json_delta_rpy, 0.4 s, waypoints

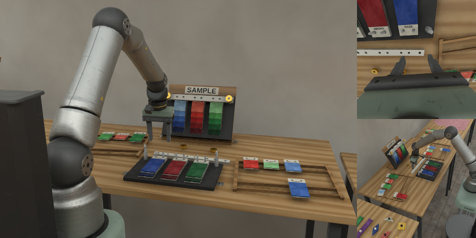R 613 -25 79, 9 0 -100, -5 100 0, 60. Base. Camera -618 -448 533, 92 26 -28, 27 -96 -1

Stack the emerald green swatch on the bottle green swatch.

{"arm": {"position": {"x": 105.3, "y": 98.1, "z": -15.3}, "rotation": {"roll": 0.1, "pitch": -0.6, "yaw": 3.3}}, "base": {"forward": 0.0, "left": 0.2, "turn_left": 0.0}}
